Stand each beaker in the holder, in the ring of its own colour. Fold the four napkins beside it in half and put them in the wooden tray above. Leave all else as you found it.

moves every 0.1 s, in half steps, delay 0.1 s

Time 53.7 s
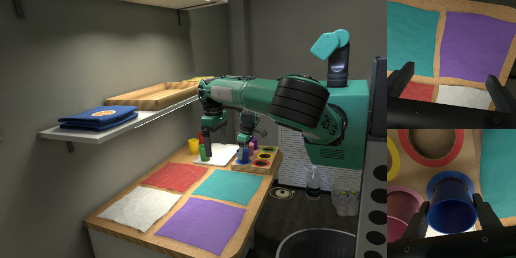C517 R546633547485598509448500414063e591579629 L511586464500600501448500414110e550530379

hold
hold
hold
hold
R501498502500500500511
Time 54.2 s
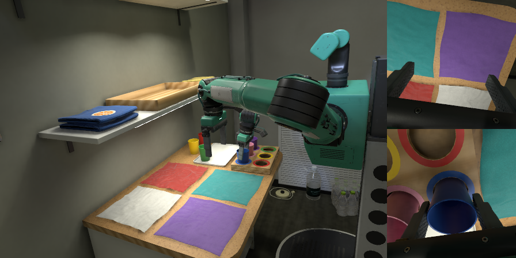C517 R546633547485598509448500414063e591579629 L511586464500600501448500414110e550530379

hold
hold
hold
R503494501
R503486501
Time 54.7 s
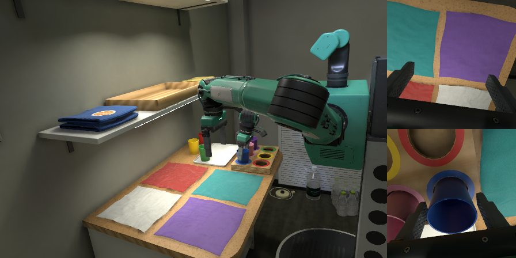C517 R546633548485599509448500414074e591579629 L511586464500600501448500414110e550530379

R503476501
R503466501
R503458501501498502500
R499454503501498502504
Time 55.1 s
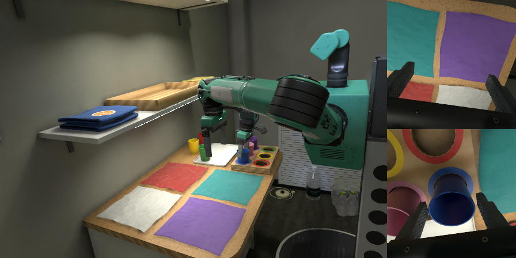C517 R546628548485598509448500414074e591575629 L511586464500600501448500414110e550530379

R492458507
R483466515500500500509
R473478525
R462488534500500500507
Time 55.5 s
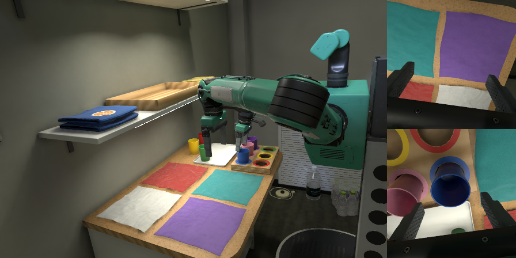C517 R544620550485598509449500414087e592571630 L511586464500600501448500414110e550530379

R456498540
R454508539
R454516537
R452524533
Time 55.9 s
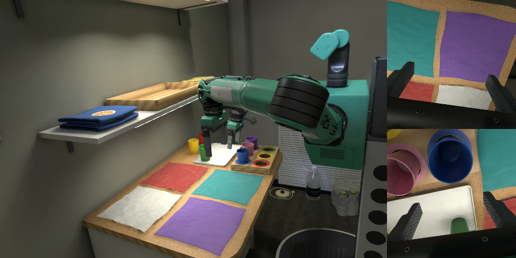C517 R534620558485598509449500414094e593572631 L511586464500600501448500414110e550530379

R453530530
R455532529500500500503
R455532529
R456532528
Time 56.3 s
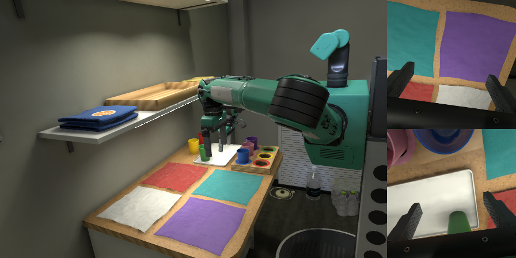C517 R523627564485599509449500414097e592576630 L511586464500600501448500414110e550530379

R458528527
R460520526
R464512522
R467506520
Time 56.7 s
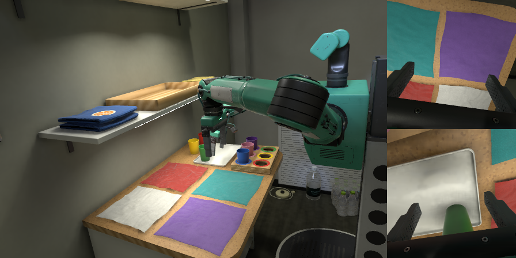C517 R514633570485599509449500414097e591578629 L511586464500600501448500414110e550530379

R472504519
R475502517
R484500512
R491500505
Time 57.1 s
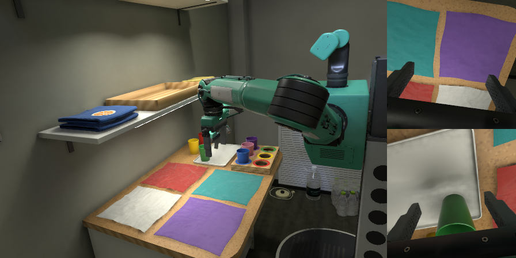C517 R508634574485599509449500414097e589578627 L511586464500600501448500414110e550530379

R497498502
R501498502
hold
R503498501
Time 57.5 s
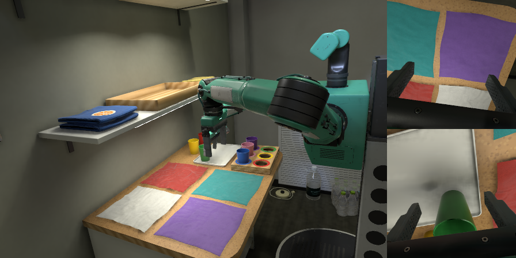C517 R507634574485598509449500414097e589578627 L511586464500600501448500414110e550530379

R502498499500500500497
R499498503
R494498506501500502497
R486500511
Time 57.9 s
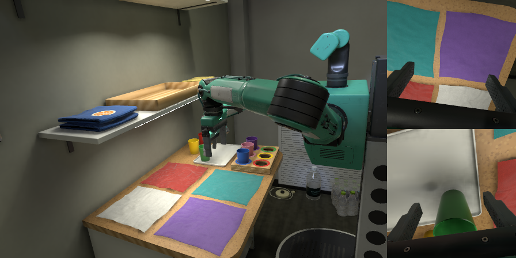C517 R506634575485598510449500414091e589578627 L511586464500600501448500414110e550530379

R479500515498500501496
R478500518
R478500518
R485500514
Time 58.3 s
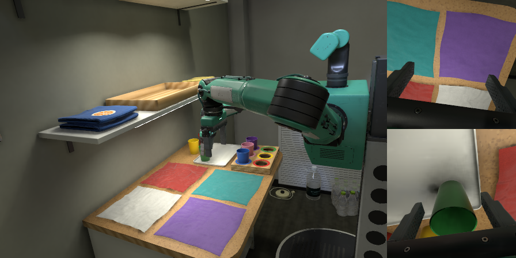C517 R501634578485598509449500414087e588579625 L511586464500600501448500414110e550530379

R491500508
R498498504
hold
hold
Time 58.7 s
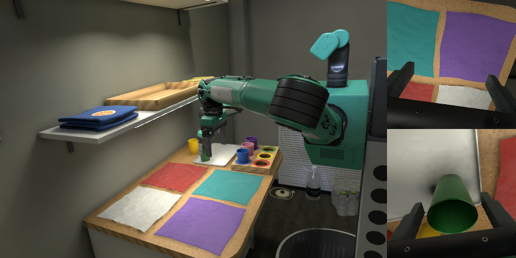C517 R499635579485598509449500414087e587579625 L511586464500600501448500414110e550530379

R503498501500500500497
hold
R502498499500500500497
hold
R503498501501500502497
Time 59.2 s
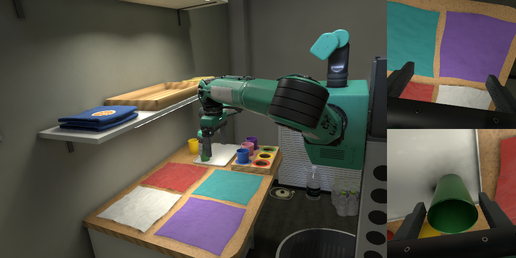C517 R499635579485598509449500414081e587579624 L511586464500600501448500414110e550530379

hold
R503498501500500500497
hold
R502498499500500500497
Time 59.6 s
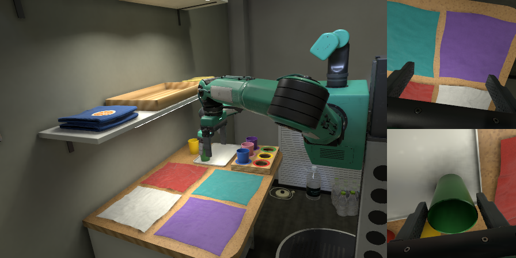C517 R499635579485598509449500414075e587579625 L511586464500600501448500414110e550530379

R503498501
R503498501500500500497
hold
R503498501500500500497
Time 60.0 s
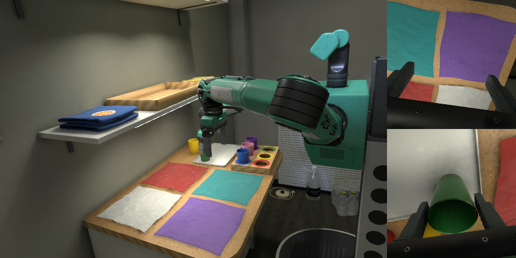C517 R499635579485598509449500414069e587579624 L511586464500600501448500414110e550530379

hold
R503498501498500501497
hold
R503498501500500500497
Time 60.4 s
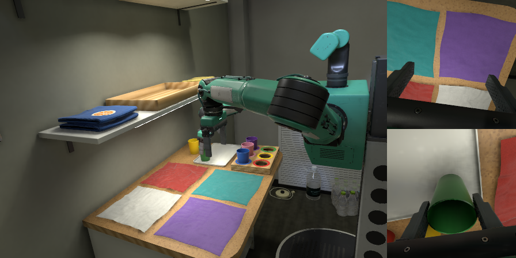C517 R499635579485598509449500414064e588579625 L511586464500600501448500414110e550530379

hold
hold
R502498499500500500497
hold
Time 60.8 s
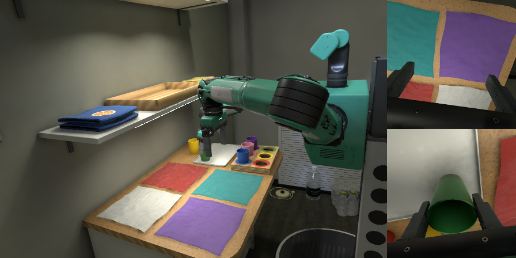C517 R499635579485598509449500414063e587579624 L511586464500600501448500414110e550530379

hold
hold
R504492502
R505488501
R510480501
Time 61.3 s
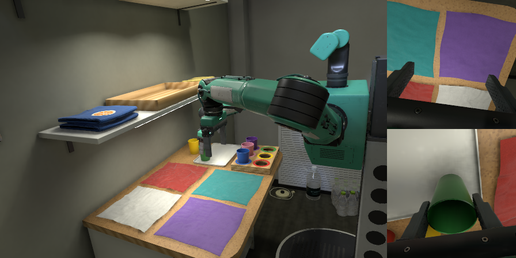C517 R500634579485598509449500414063e587578625 L511586464500600501448500414110e550530379

R516474500
R529472501500502500500
R544476499
R557482498
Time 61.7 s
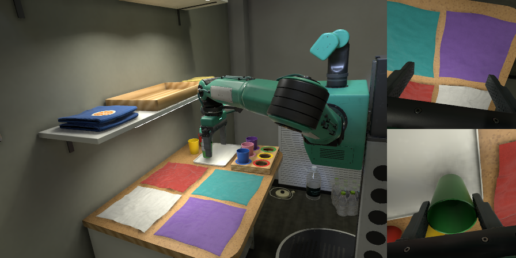C517 R505629579485598509448500414063e590576628 L511586464500600501448500414110e550530379

R565488496
R571490495
R571488495
R565478496
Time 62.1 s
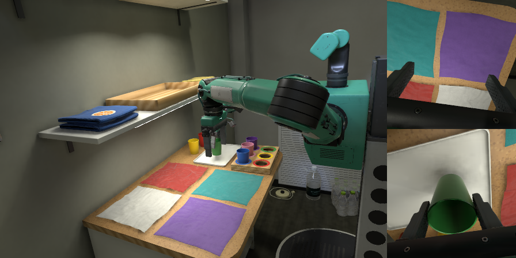C517 R519626578485598509448500414063e597575636 L511586464500600501448500414110e550530379

R558468500
R550456502
R541446503
R538440505
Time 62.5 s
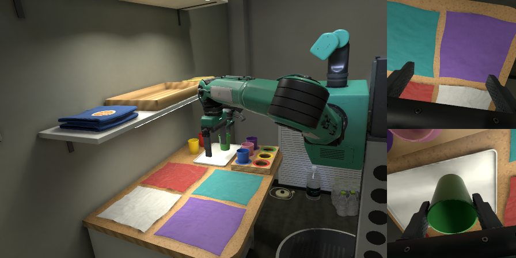C517 R530618578485598509448500414063e603570640 L511586464500600501448500414110e550530379

R536440506
R541446506500500500500
R549456503
R558468503
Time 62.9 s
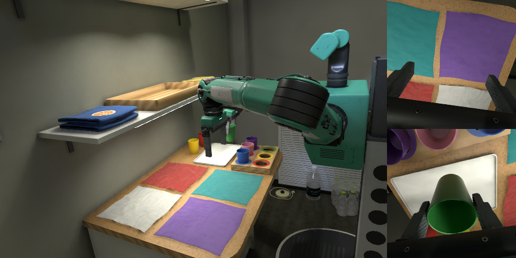C517 R538607579484598509448500414063e608565644 L511586464500600501448500414110e550530379

R566482500
R570492500
R576498499
R579498499
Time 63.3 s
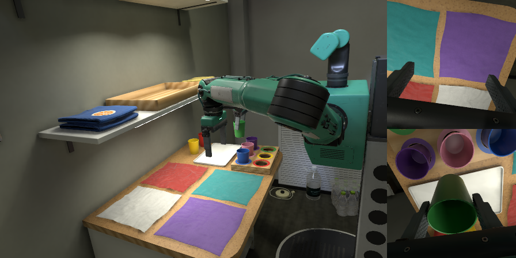C517 R552605579484598509448500414063e616564649 L511586464500600501448500414110e550530379

R579498499
R576500499
R576500499
R576500499
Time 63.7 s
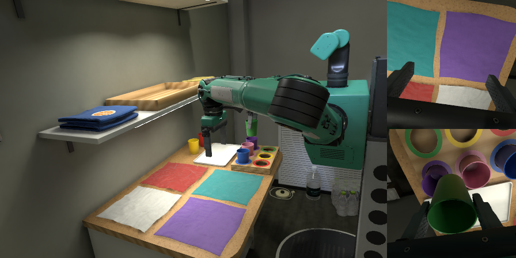C517 R569605579484598509448499414063e625564653 L511586464500600501448500414110e550530379

R574502500
R567506499
R556512499
R541522499
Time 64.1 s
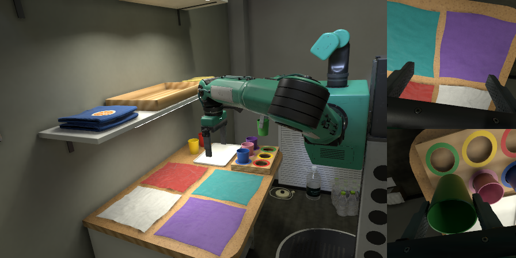C517 R582606578484598509448499414063e632565656 L511586464500600501448500414110e550530379

R527530498
R517534497
R509538499e507516503
R505542501e505520501
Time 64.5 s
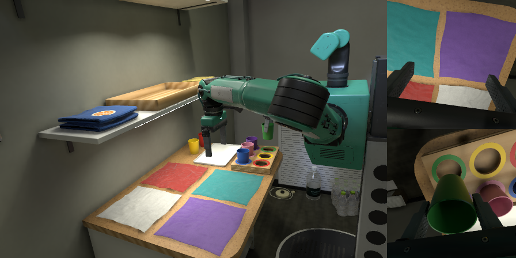C517 R586614578485598509448500414063e634569657 L511586464500600501448500414110e550530379

R504542500
R502538499
R502532499
R503522501
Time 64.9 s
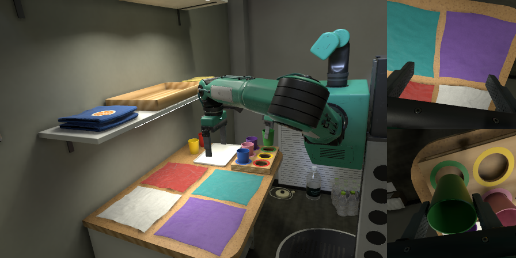C517 R586622578485598509448500414063e635574657 L511586464500600501448500414110e550530379

R503512501
hold
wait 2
R502500499
R502504499
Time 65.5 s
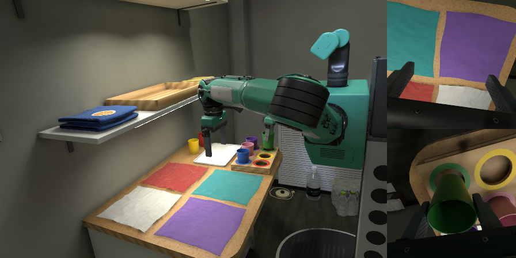C517 R586624578485598509448500414063e635575657 L511586464500600501448500414110e550530379

R503508501
R503510501
R503510501
R502510499
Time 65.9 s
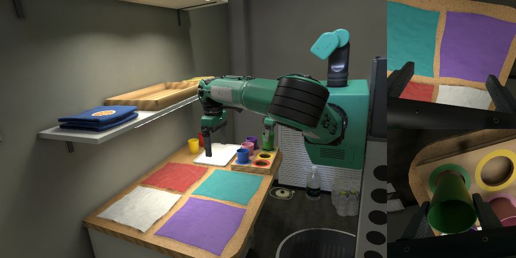C517 R586626578485598509448500414063e635577657 L511586464500600501448500414110e550530379

R500510500
R501510502
R503510501
R503510501
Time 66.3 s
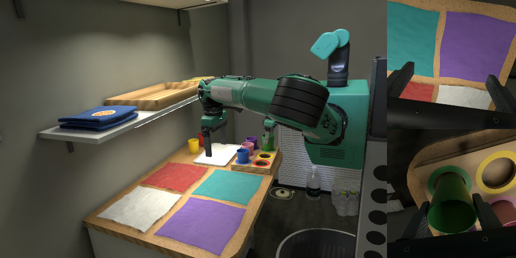C517 R586629578485598509448500414063e635578657 L511586464500600501448500414110e550530379

R502510499
R502510499
R502510499
R501510502
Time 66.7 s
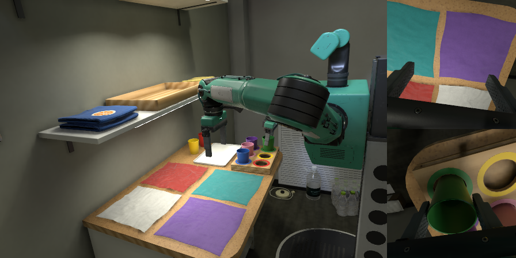C517 R586631578485598509448500414063e635580657 L511586464500600501448500414110e550530379

R501510502
R503510501
R502510499
R502510499
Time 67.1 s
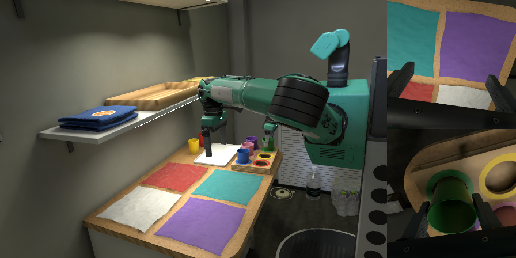C517 R586633578485598509448500414063e636581657 L511586464500600501448500414110e550530379

R503498501
hold
hold
hold
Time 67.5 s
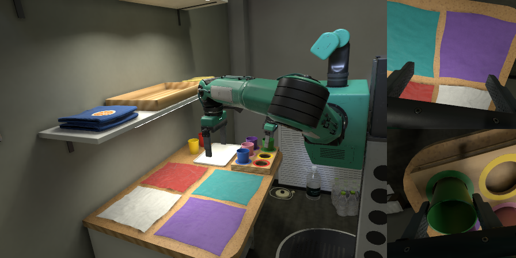C517 R586633578485598509448500414063e636581657 L511586464500600501448500414110e550530379

hold
hold
R502498499500500500511
hold
hold
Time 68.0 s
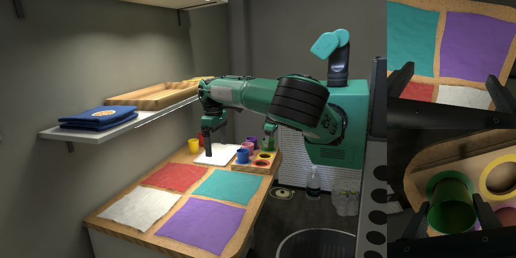C517 R586633578485598509448500414073e635581657 L511586464500600501448500414110e550530379

R503500501
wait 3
R501494502
R501486502
R503476501
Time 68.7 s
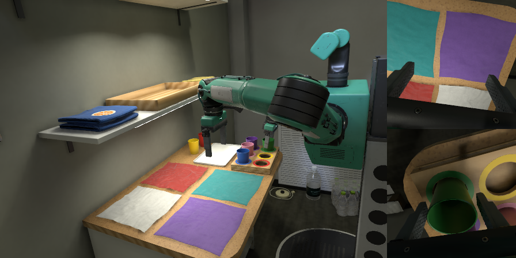C517 R586633578485598509448500414074e636581657 L511586464500600501448500414110e550530379

R502468499
R502458499500498500500
R500454500
R494456501
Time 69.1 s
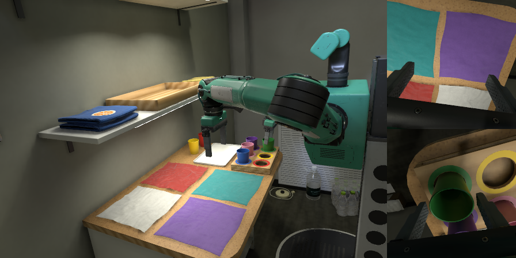C517 R586625578485598509449500414074e635576657 L511586464500600501448500414110e550530379

R486462504500500500505
R469470507
R453482512500500500504
R437490515
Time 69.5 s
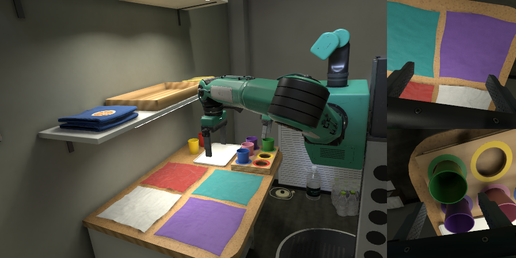C517 R581618579485599509449500414084e632573656 L511586464500600501448500414110e550530379

R428496515500500500505
R423498516
R424500517501500502505e467496487
R426500516
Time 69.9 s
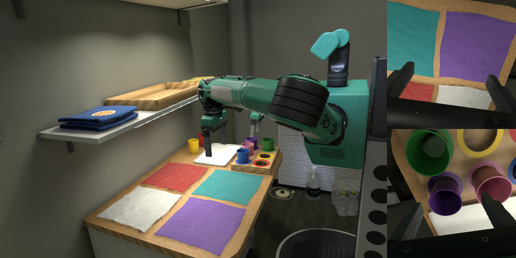C517 R565617583486599509449500414094e626573654 L511586464500600501448500414110e550530379

R426500516
R429508517
R433518517500500500503
R438528514
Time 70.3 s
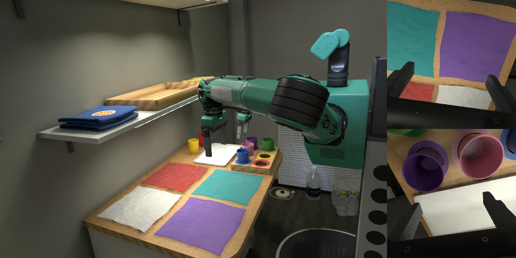C517 R549619586486599509449500414096e618574650 L511586464500600501448500414110e550530379

R440536513
R443540513
R443540513
R441534514
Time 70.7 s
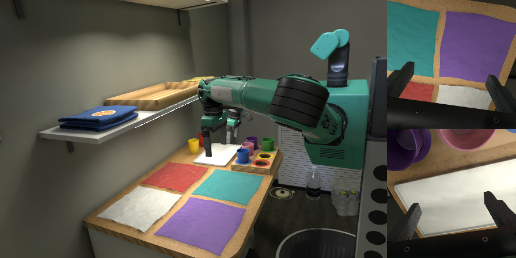C517 R536627589486599509449501414096e612578647 L511586464500600501448500414110e550530379

R438526514
R435516516
R433510517
R431506518
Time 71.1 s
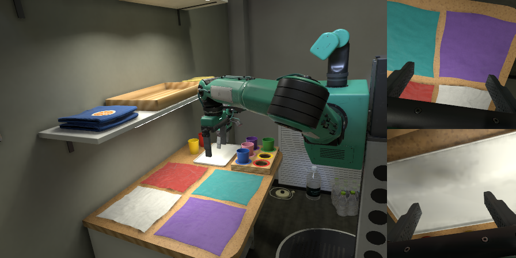C517 R522632592486599509449501414096e605580641 L511586464500600501448500414110e550530379

R431504518
R437502519
R445500521
R451500523
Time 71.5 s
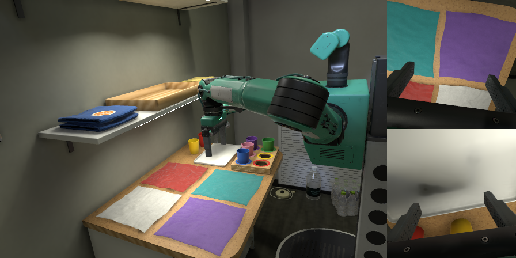C517 R508634596486599509449501414096e597580635 L511586464500600501448500414110e550530379

R456500524
R459500525
R462500525
R465500523
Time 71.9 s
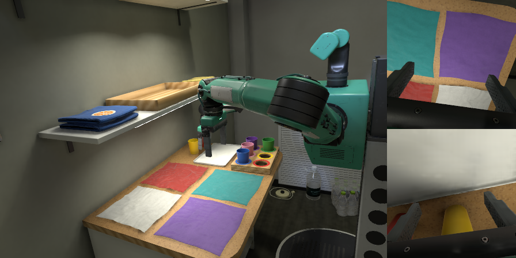C517 R498634601486599509449501414096e592580630 L511586464500600501448500414110e550530379

R472500519
R479498512
R489498509
R496498505
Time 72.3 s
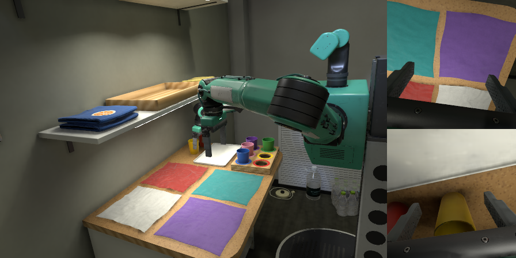C517 R492634604486599509449501414096e590580627 L511586464500600501448500414110e550530379

hold
hold
hold
R499498503
R494498506498500501497
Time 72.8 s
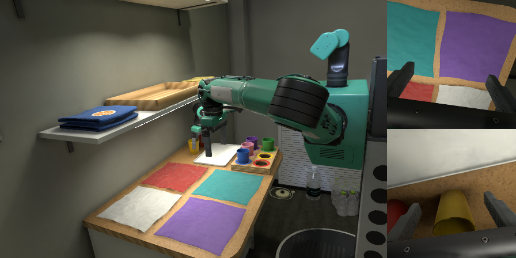C517 R491635605486599509449501414096e589580627 L511586464500600501448500414110e550530379

R487500510
R482500513501502502497
R479500515
R480500517499500503497
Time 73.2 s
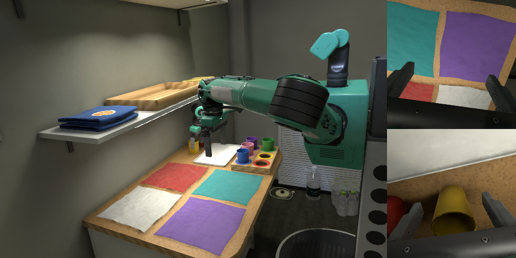C517 R488635607485598509449500414090e587580624 L511586464500600501448500414110e550530379

R487500513
R492498510
hold
hold
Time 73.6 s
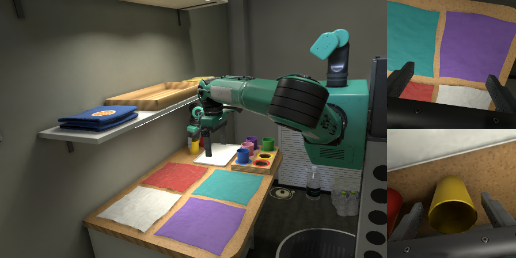C517 R484635609484598509449499414087e585580622 L511586464500600501448500414110e550530379

hold
hold
R503498501500500500497
hold
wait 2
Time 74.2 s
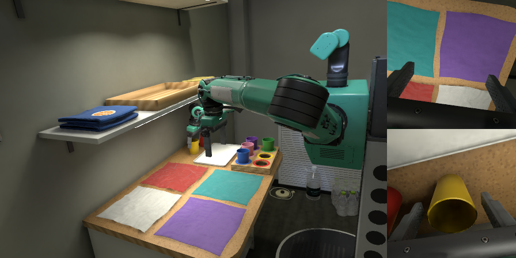C517 R484635609484598509449499414087e585580622 L511586464500600501448500414110e550530379

hold
R503498501500500500497
hold
R503498501500500500497
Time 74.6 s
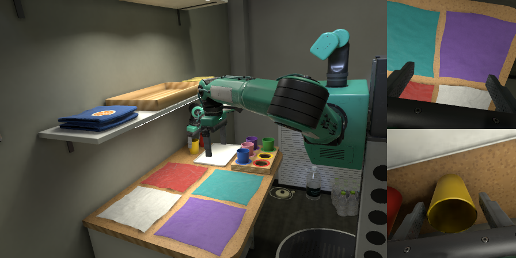C517 R484635609485598509449500414078e585580622 L511586464500600501448500414110e550530379

hold
R502498499500500500497
hold
R503498501500500500497
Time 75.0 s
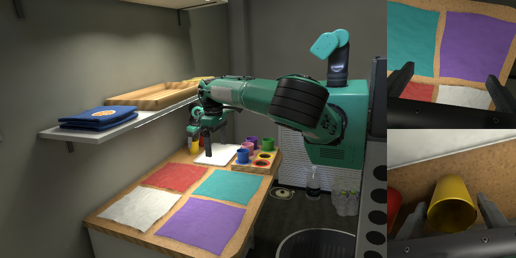C517 R484635609485598509449500414075e585580622 L511586464500600501448500414110e550530379

hold
R503498501500500500497
R503498501
R503498501500500500497
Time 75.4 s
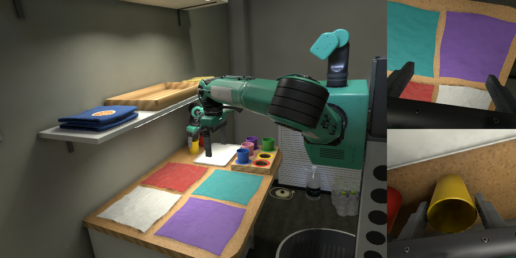C517 R484635609485598509449500414069e585580622 L511586464500600501448500414110e550530379

hold
R503498501501500502497
hold
R503498501500500500497
